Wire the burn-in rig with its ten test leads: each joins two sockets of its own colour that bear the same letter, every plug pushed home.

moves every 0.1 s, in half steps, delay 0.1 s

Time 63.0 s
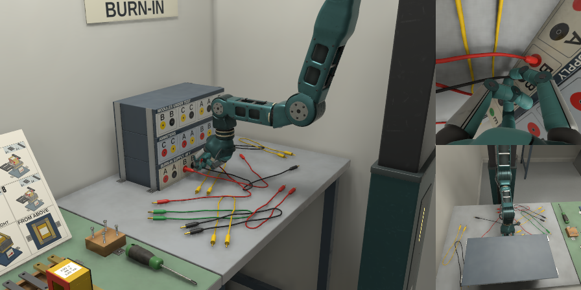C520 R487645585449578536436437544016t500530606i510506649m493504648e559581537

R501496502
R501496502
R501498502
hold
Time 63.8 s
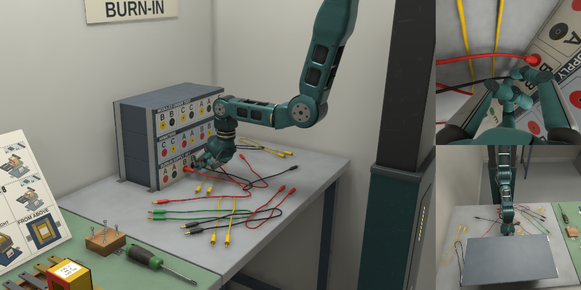C520 R487645585447577537437436544021t500530606i513507647m489506647e561582536

Ri509505501m490506502
Ri501501504m497502505
R499500498i497498504m502499504
Ri495497504m504498504
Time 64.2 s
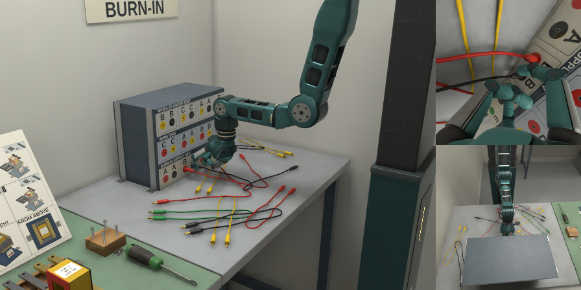C520 R488645586447577537437436544036t500529606i522513650m479512650e562582536

hold
hold
Rm501499500
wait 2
R514478488
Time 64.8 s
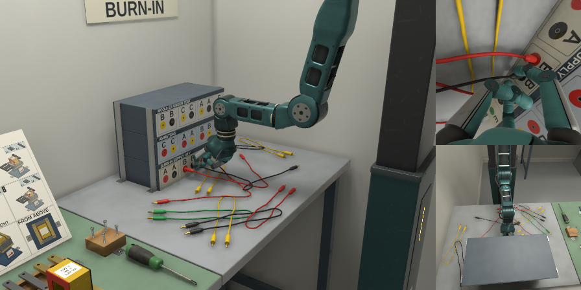C520 R487645585447577537437436544030t500530606i517510652m482510652e562582536

R530458485
R546454506499502498500
R555464533499506498500
R560482557499510498500
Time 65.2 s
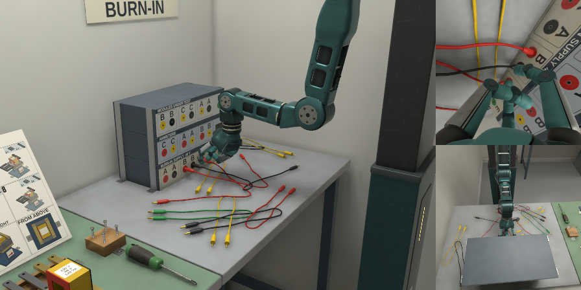C520 R493638585448577537437436544030t500530606i517510652m483510652e566583533

R563496572498510496500
R563502578496512497500
R565504577496514497500
R566504574497514495500
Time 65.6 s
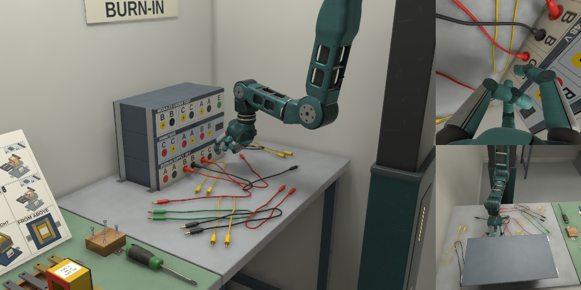C520 R507636599452578539440438550030t500530606i517510652m483510652e568583536

R566502574497514495500
R564502575497516495500
R565504577498516496500
R563504578498514496500
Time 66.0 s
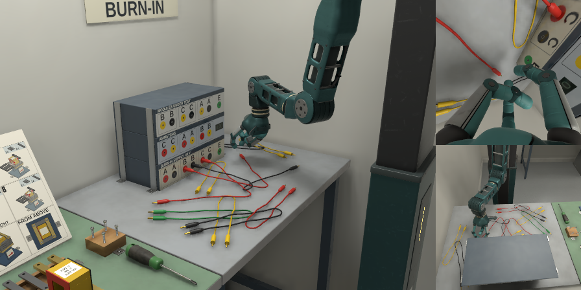C520 R522636616458581542444441558030t500530606i517510652m483510652e567581544

R558504581497514495500
R546506587497512495500
R531510589496512497500
R509514585499510498500
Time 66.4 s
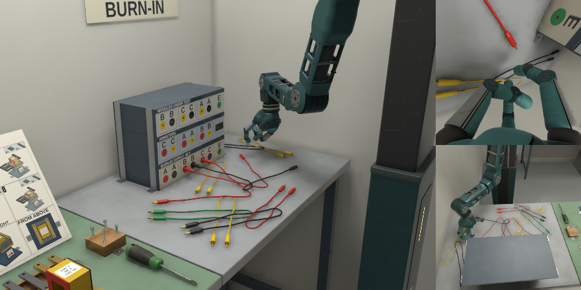C520 R535638634465583544448444565030t500529606i517510652m483510652e566577557

R489516572499506498500
R485522546499504498500
R491526522
R498518505
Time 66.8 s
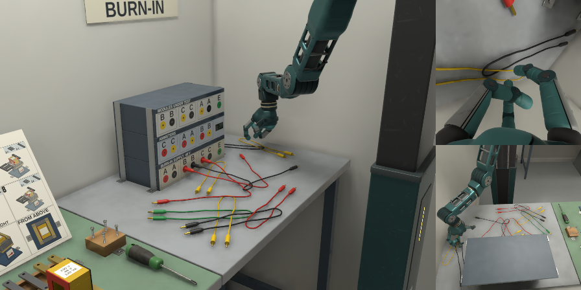C520 R534642649468584544451445568030t500530606i517510652m483510652e562568574

R500504500
hold
hold
Ri492495500m509495500
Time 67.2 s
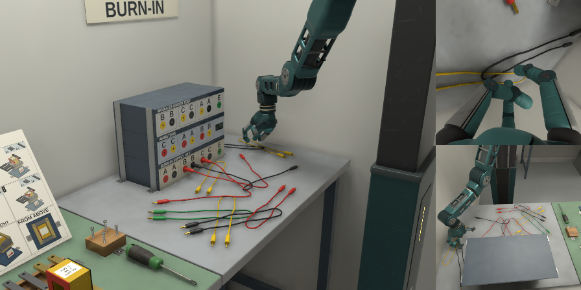C520 R534644650468584545451445568030t500529606i517510652m483510652e561567576

Ri488493499m512493499
hold
R500500500
hold
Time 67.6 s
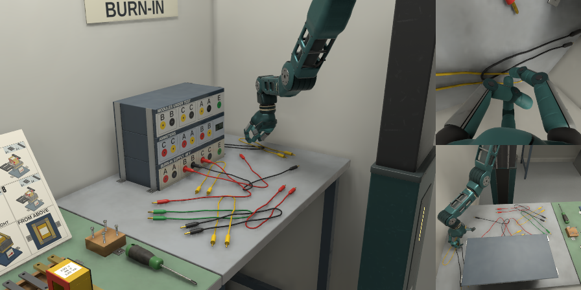C520 R534644650468584545451445568015t500530606i508504652m492504652e561567576

hold
hold
hold
hold
R495516503
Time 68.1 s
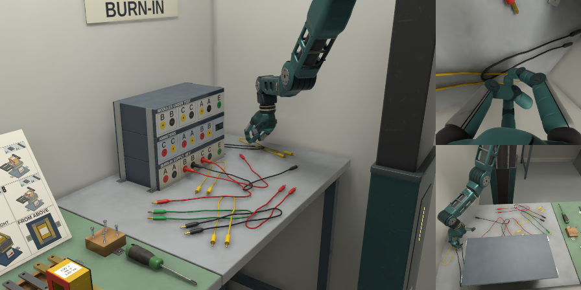C520 R534644650468584545451445568014t500530606i507504652m493504652e561566576

R492532506
R495530503
R498520501
R500512500
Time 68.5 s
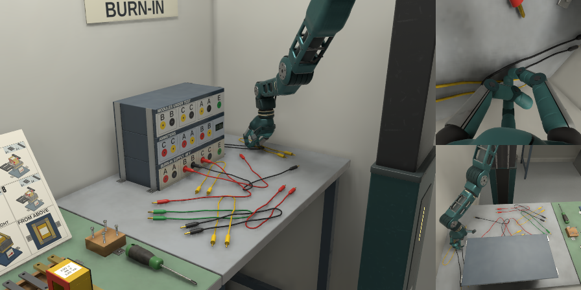C520 R533650651468584545451445568014t500530606i507504652m493504652e560563580

R503506496i498499499
R510506484i497498498m503498498
R518508473497502499500i496498497m502499499
R522506464i495497496m503498498
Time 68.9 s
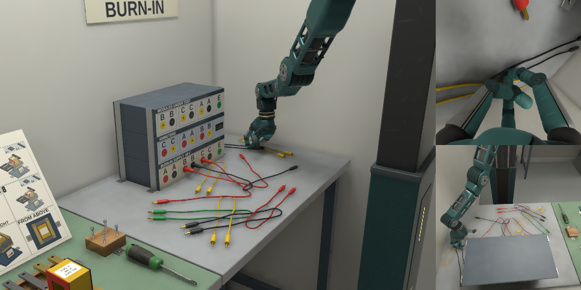C520 R534650650468583545452445568014t500529606i507504652m493504652e560564579

R527506460i494497497m504498498
R527506460i498499499m506496497
R525506461i499500500m508495496
R527506460497498499500m509495495
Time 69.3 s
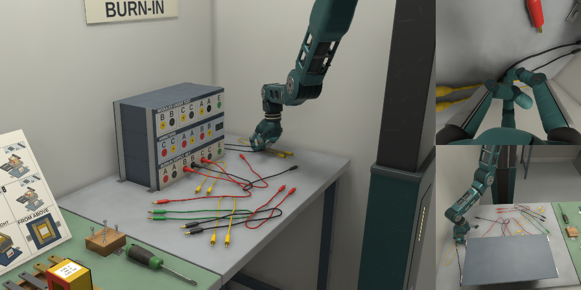C520 R539650642468583545452445568013t500530606i506503651m493504652e564572569

R530506456m510494495
R531506455499496498500m510494495
R531506455499496498500i496497499m506496497
R534506456497492499500i492495497m500500499
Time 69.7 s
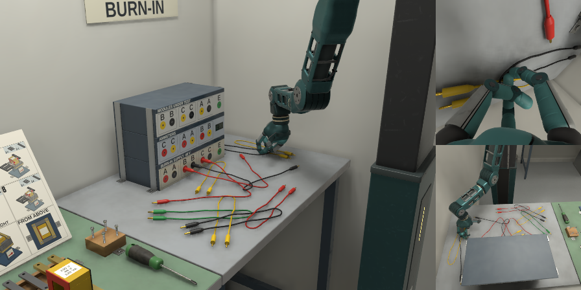C520 R545650634467583545450445567012t500529606i510506653m498501650e568577559

R535506458497488499500i487493494m497502501
R535508458497486499500i484491491m496502502
R536508460497484499500i482490488
R538508461499484498500i482490487
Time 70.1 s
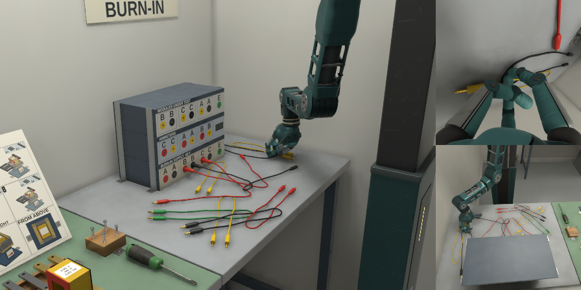C520 R552650626463583541445445562013t500530606i505503652m493504652e572580550

R542506463499482498500i492495494m504498498
R543506465496482497500i504502502m511494494
R542506468496482497500i511506507m514492492
R544506471497482499500i511506507
